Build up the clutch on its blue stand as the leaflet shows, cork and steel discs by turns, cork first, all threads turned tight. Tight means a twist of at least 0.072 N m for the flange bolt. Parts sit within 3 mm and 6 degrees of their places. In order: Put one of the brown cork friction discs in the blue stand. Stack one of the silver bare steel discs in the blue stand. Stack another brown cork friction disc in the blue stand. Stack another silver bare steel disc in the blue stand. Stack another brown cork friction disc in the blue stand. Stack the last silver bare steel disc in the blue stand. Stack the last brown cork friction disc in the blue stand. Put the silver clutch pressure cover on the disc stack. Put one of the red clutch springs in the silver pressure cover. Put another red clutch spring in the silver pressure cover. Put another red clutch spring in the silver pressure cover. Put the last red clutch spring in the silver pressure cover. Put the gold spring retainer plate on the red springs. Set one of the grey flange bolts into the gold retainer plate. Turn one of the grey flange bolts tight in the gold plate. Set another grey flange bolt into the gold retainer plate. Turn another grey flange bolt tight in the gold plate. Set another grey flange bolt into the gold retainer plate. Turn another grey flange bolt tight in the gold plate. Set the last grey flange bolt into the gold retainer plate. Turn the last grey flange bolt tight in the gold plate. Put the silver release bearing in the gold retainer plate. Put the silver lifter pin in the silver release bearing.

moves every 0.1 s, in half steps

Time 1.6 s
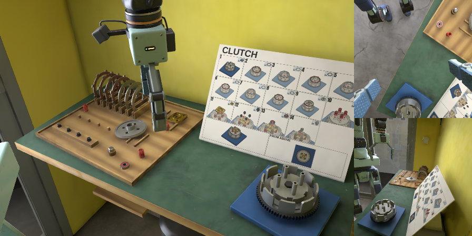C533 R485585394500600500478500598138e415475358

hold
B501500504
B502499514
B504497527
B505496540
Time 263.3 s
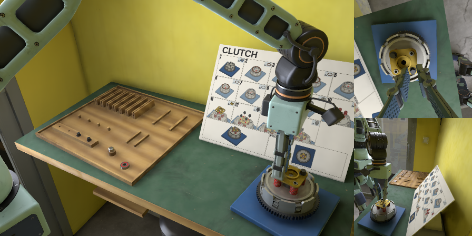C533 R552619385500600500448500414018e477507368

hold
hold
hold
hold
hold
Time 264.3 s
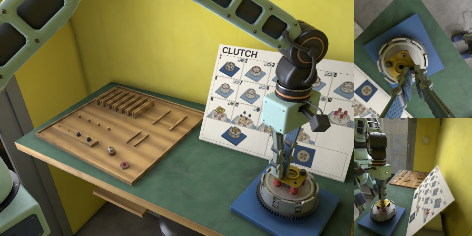C533 R552619385500600501412500453009e476508372

R500500500500610500500
R500500500500610500500
R502500501500608500500
R502500501500610500500
R502500501500608500500e494510536
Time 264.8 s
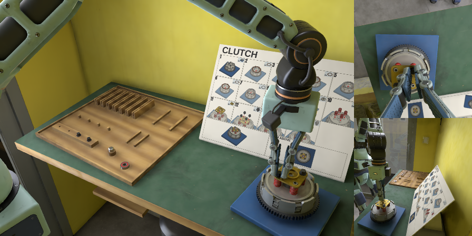C533 R552619385500600501415500552009e474509380

R502500501500610500500
R502500501500608500500
R502500501500608500500
R502498501500610500500
R502498501500608500500
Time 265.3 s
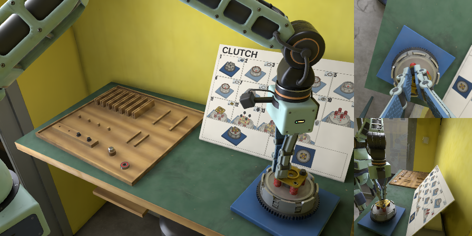C533 R552619385500600501491499600009e472512388

R502498499500610500500
R502498499500608500500e495520532
R502498499500608500500
R502498499498608499500
R502498499498608499500
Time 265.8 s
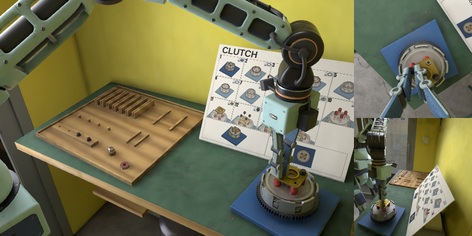C533 R552619385500600501587500549009e471517396

R501498498500608500500
R501498498500610500500
R501498498500604500500e497522524
R501498498498588499500
R501498498498572499500
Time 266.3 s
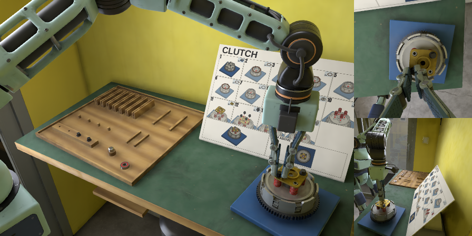C533 R552619385500600501590500456009e470522401

R501498498500562500500
R501498498500558500500
R501498498500544500500
R500500500500496500500
hold
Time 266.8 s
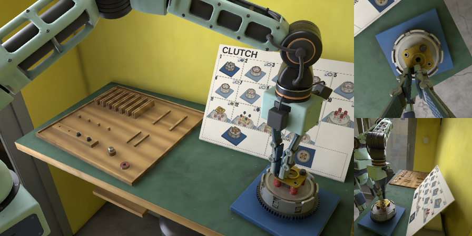C533 R552619385500600501568501427009e470524403

hold
hold
hold
R500500500500526500500
R500500500500548500500
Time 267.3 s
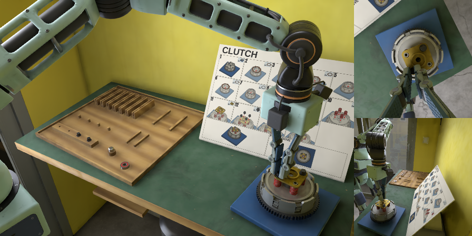C533 R552619385500600501561501421009e470524403

R500500500500536500500
R500500500500514500500
hold
hold
R500500500500502500510
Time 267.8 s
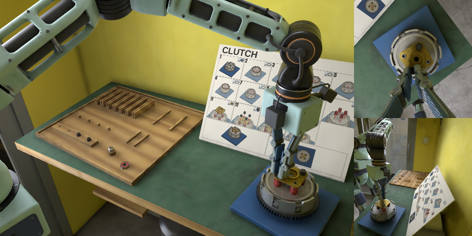C533 R552619385500600501552501415009e470525404

R500500500500500500509
R500500500500500500500
hold
hold
hold
R498492499
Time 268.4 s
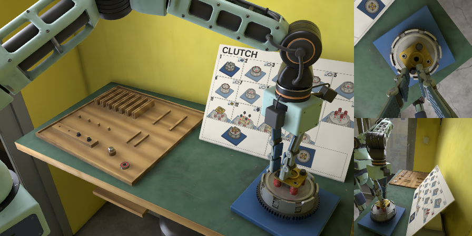C533 R552619385500600501552501415018e470525404

R498484499500498500505
R490478505500492500500
R480476513500484500500
R463480520500472500500
R448488527500462500500e456470523
